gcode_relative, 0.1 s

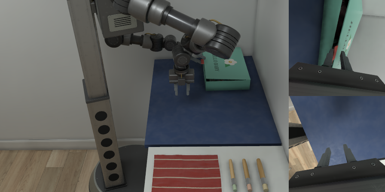R 271 -233 153, 3 10 -99, 95 -31 0, 41. L 500 120 90, 79 -25 -56, 53 -16 83, 23. Base. Camera -119 -1522 1093, 13 81 -57, 97 -22 -9

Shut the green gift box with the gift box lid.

T2 G91 G1 X-0.6 Y0.4 Z-2.8 A0.0 B0.0 C0.0 S23.1
